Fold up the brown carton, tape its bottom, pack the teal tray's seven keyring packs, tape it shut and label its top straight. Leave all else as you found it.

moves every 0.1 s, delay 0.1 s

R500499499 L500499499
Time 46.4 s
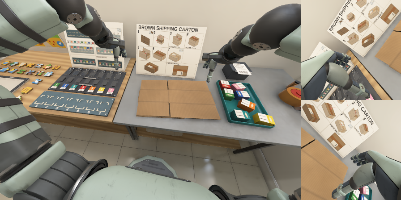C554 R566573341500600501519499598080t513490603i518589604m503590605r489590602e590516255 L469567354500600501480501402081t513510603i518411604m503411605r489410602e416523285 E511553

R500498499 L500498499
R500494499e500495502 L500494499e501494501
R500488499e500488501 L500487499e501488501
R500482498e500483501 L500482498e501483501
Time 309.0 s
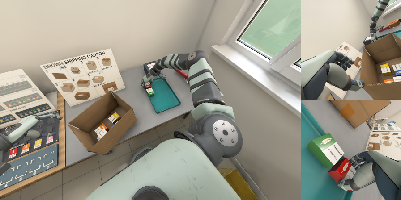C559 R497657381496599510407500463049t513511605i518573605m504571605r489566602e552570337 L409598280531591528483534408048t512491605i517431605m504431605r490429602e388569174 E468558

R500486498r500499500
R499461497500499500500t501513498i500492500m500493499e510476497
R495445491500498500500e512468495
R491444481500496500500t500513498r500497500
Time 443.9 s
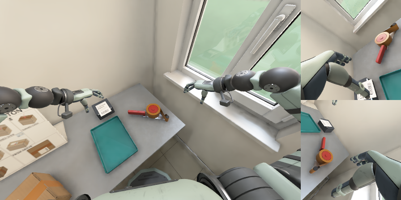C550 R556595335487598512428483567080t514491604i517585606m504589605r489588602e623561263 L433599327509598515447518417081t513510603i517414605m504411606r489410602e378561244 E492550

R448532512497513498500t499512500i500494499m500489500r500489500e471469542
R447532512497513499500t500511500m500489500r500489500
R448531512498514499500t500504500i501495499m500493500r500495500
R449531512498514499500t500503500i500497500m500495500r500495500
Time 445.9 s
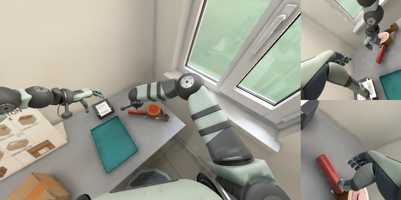C550 R479643354500600501487499599048t513509604i517569605m504570605r489570602e536558310 L434599327510598515447518417081t513510603i517413605m504411606r489410602e379561243 E492550

hold
hold
hold
R502511498
R502522498
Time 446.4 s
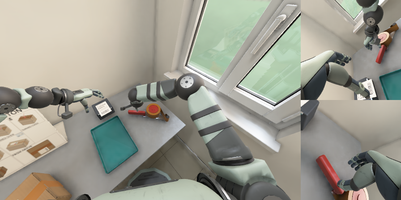C550 R479643355500600501487499599048t513509604i517569605m504570605r489570602e535558310 L434599327510598515447518417081t513510603i517413605m504411606r489410602e379561243 E492550

R503527498
R502526499
R502526498499500500500
R502524498e498521502
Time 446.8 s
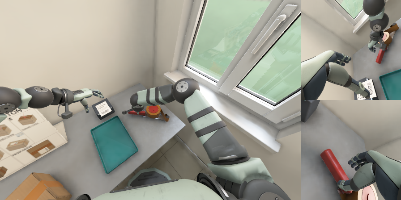C550 R480654354500600500487500599048t513509604i517569605m504570605r489570602e534564311 L434599327510598515447518417081t513510603i517413605m504411606r489410602e379561243 E492550

R503515499
hold
hold
hold
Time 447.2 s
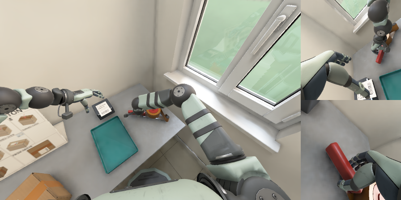C550 R480661354500600500487501599048t513509604i517569605m504570605r489570602e534570311 L434599327510598515447518417081t513510603i517413605m504411606r489410602e379561243 E492550

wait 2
R501499498
hold
R501499499
hold
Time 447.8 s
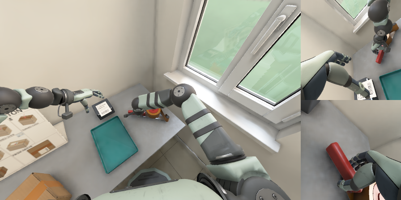C550 R480661354500600500487500599048t513509604i517569605m504570605r489570602e534570312 L434599327510598515447518417081t513510603i517413605m504411606r489410602e379561243 E492550

hold
Rt500502500i500498500m500498500r500498500
Rt500505500i500495500m500495500r500495500
hold
Rt500505500i500495500m500495500r500495500
Rt500504500i500495500m500495500r500495500
Rt500504500i500495500m500495500r500495500
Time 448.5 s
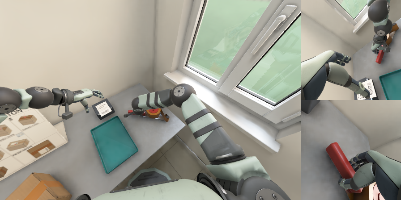C550 R480661354500600500487501599038t513514604i517564605m504565605r489565602e534570311 L434599327510598515447518417081t513510603i517413605m504411606r489410602e379561243 E492550

Rt500504500i500496500m500495500r500495500
Rt500504500i500496500m500495500r500495500
Rt500504500i500496500m500495500r500495500
Rt500504500i500496500m500495500r500495500
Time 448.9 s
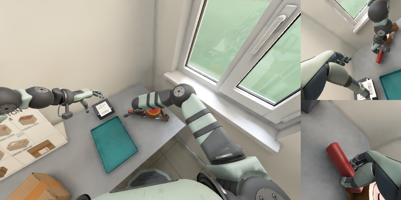C550 R480661354500600500487501599028t513518605i517559605m504559605r489559602e534570311 L434599327510598515447518417081t513510603i517413605m504411606r489410602e379561243 E492550

Rt500504500i500496500m500495500r500495500
Rt500505500i500501500m500495500r500494500
Rt500505500i500501500m500495500r500494500
Rt500507498i500495499m500498499
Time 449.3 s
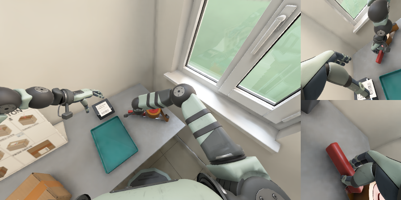C550 R480661354500600500487500599020t513522605i517556605m504553606r489553602e534570311 L434599327510598515447518417081t513510603i517413605m504411606r489410602e379561243 E492550

Rt502522492i500486496m500493497
Rt504536482i499478492m500489494r501494498
Rt505539478i499477490m500487493
Ri500476489m500486493r501493497
Ri500476490r501493497
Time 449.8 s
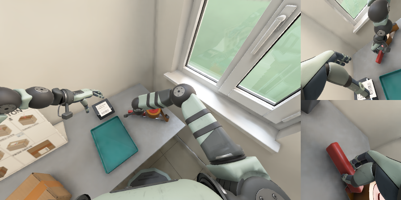C550 R480661354500600500487500599015t514525604i517555605m503552605r489549603e534570311 L434599327510598515447518417081t513510603i517413605m504411606r489410602e379561243 E492550

hold
hold
R504499491500488501500
R507499483500476501500
